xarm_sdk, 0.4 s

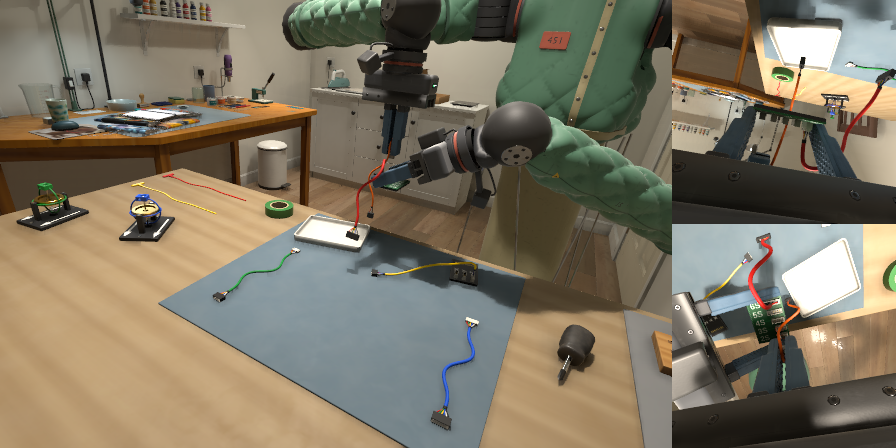R 759 -168 186, 2 0 -100, 6 -100 0, 5. L 775 -159 141, 4 -87 -49, 100 5 0, 59. Camera 1342 119 338, -75 -50 -43, -58 81 6
right.set_servo_cartesian([758.6, -168.3, 186.4, 179.7, -1.1, 3.7])
right.set_gripper_position(41)
left.set_servo_cartesian([775.4, -159.0, 141.4, -179.9, 60.9, 92.9])
left.set_gripper_position(456)

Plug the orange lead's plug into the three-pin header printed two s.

right.set_servo_cartesian([758.7, -168.2, 186.3, 179.7, -1.1, 3.7])
right.set_gripper_position(0)
left.set_servo_cartesian([775.5, -158.9, 141.4, -180.0, 60.8, 92.7])
left.set_gripper_position(379)
